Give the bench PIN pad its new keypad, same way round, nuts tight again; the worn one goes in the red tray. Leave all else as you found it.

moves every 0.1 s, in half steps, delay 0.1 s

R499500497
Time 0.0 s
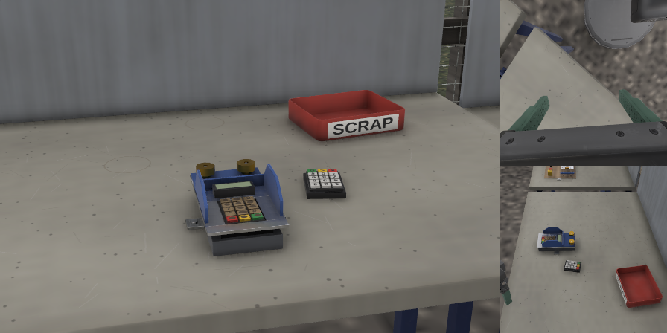C522 R590564415500600500448500414110e598463333

B504499495
B513496482
B526492466
B537488451
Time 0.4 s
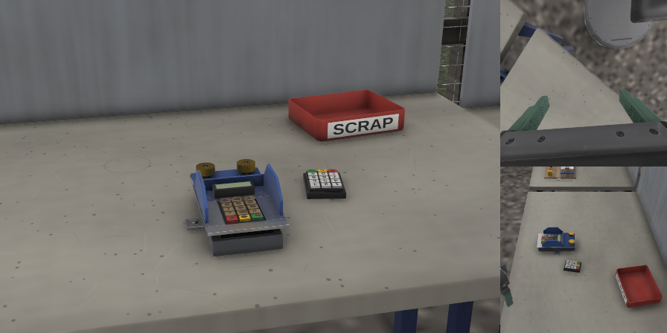C522 R592564418500600500445500416110e597463336

B545485440
R499500502 B549483434
B550483434
B546484438
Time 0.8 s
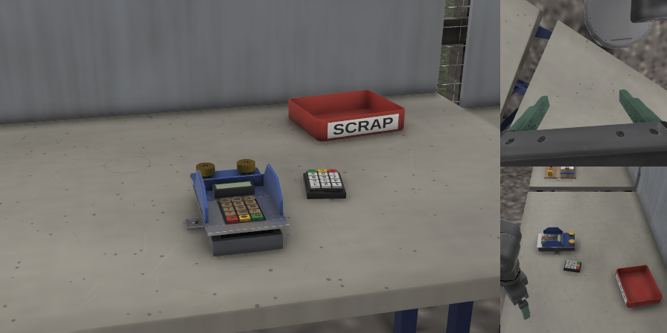C522 R599564438500600500431500428110e590463354

B540486446
B530490459
B518494475
hold
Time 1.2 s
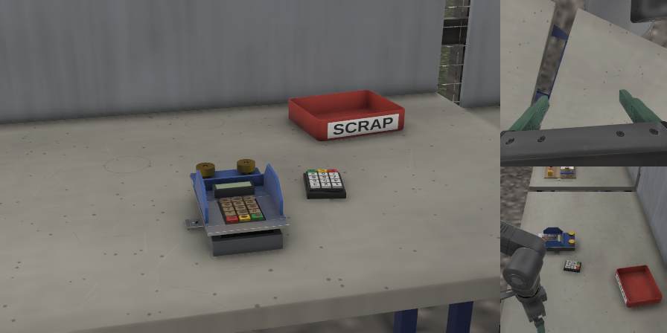C522 R607564452500600500421500438110e586463372

hold
hold
hold
hold
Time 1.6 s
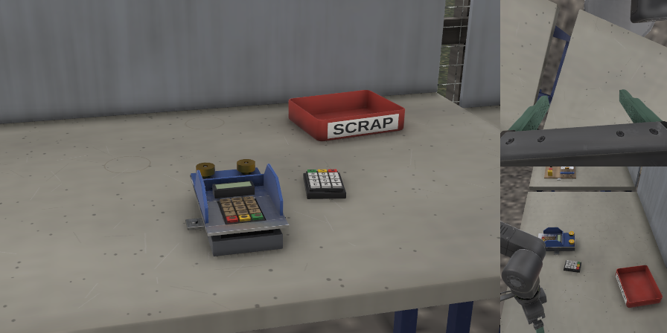C522 R609564452500600500420500439110e586463374

hold
hold
R480502499500514500460
R455504501500532500460
R426506505500552500460
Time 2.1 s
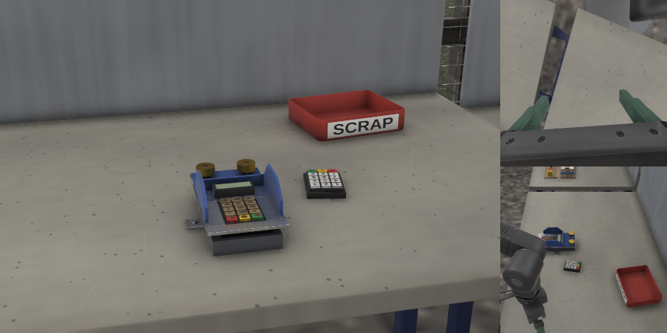C522 R607564453500600500418500443110e585463374

R404510505500570500460
R390512507500580500460
R386512506500584500470
R386512506500584500500
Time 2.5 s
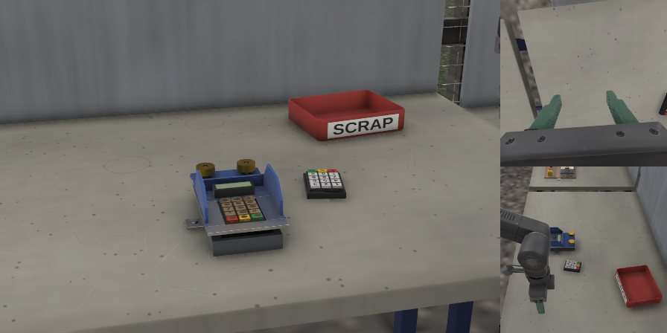C522 R588566454500600500401500488070e582463374

R386512506502584502500
R386512506502586502500
R383510508500586502500
R383508508500584502500
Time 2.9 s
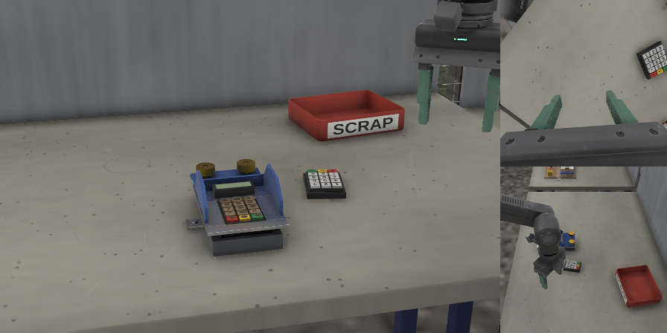C522 R563569456501600500413501550060e576464377

R385508508502586500500
R386508506502586500500
R384506506500586502500
R383504508500586502500
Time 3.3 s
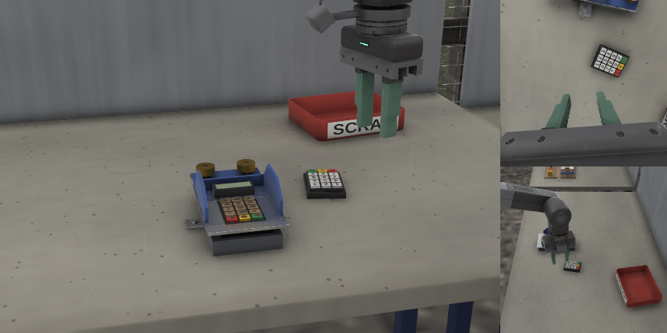C522 R538571457501600500461500592040e567466383

R385504508502584502500
R390502507502582502500
R396502506500578502500
R420502506500562502500
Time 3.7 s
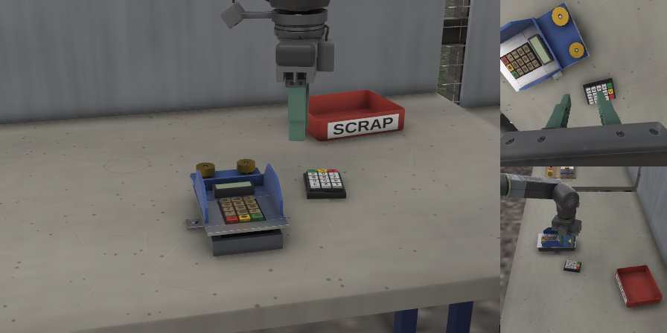C522 R512572459500600500523500597040e555471389

R447500502500542500500
R476498500502520500500
R494498499502506502500
hold
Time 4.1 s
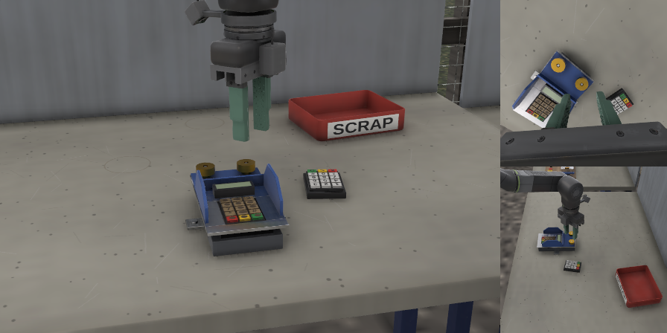C522 R499572460501600500554500584040e547474391

hold
hold
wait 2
R502496498
hold
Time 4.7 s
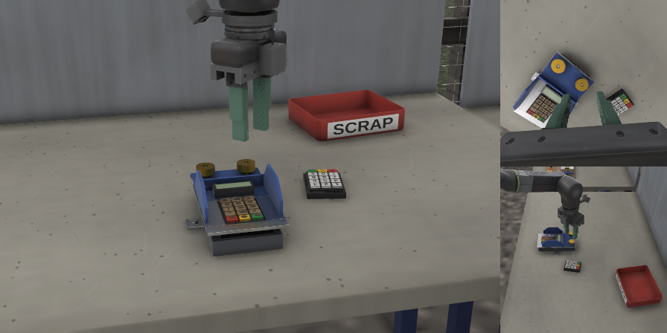C522 R500572460500600500554500584040e548474391

R502498498
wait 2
R498516500
R494534499
R492550499500502498500
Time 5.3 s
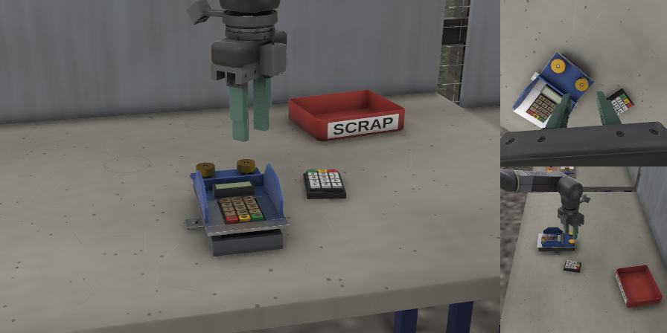C522 R500572460500600500554500584040e547474392

R494552499
R496542499
R500526500
R502512498
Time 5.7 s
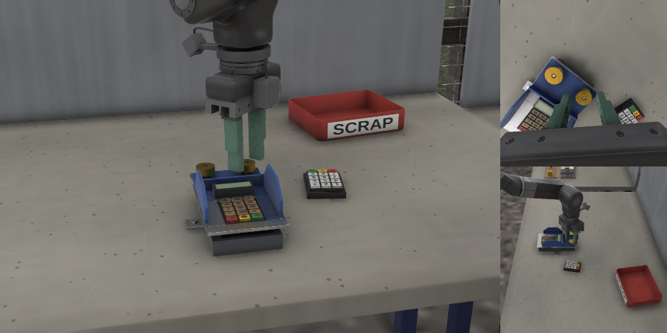C522 R498584460501600500555500584040e543478395

hold
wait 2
R502498500500500500460
hold
hold
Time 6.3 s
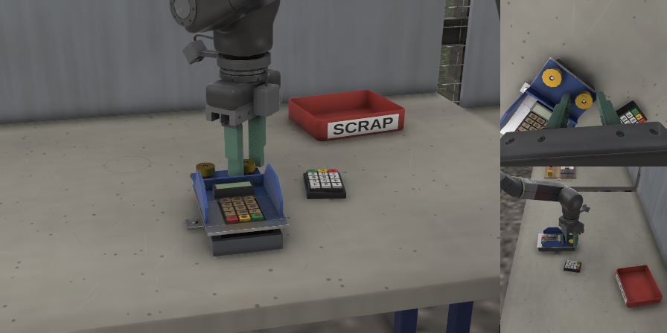C522 R498586460501600500555499584040e542478396

R500498498
hold
hold
R500498498500486500500
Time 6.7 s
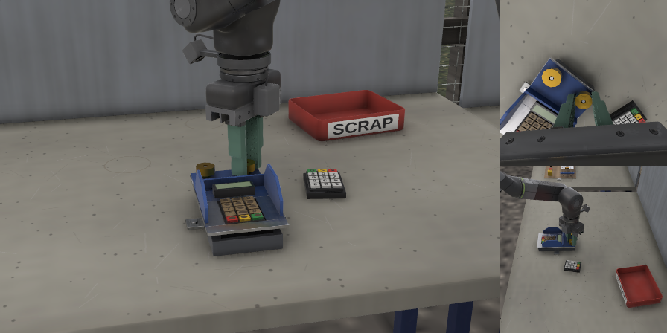C522 R498586460501600500555499584025e542478396

R500498498500462500500
R500498498500434500500
R500498498500408500500
R500498498498394500500
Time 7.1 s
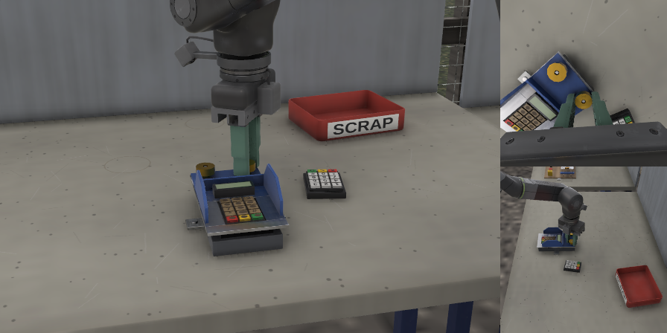C522 R498586460501600500538500593025e542478396

R500498498498390500500
R501498496498390500500
R501498496498388500500
R501498496498388500500
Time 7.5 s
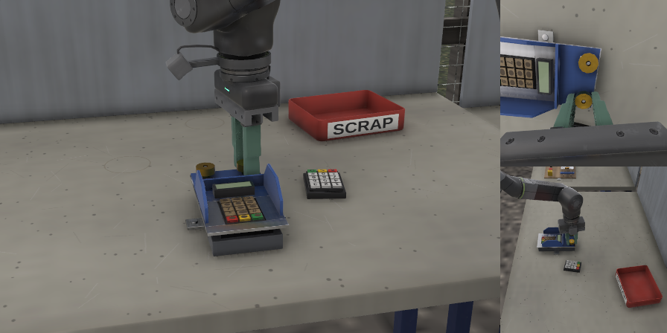C522 R498585460501600501451500587025e543478395

R501498496498388500500
R501498496498388500500
R501498496498390500500
R503498496498390498500
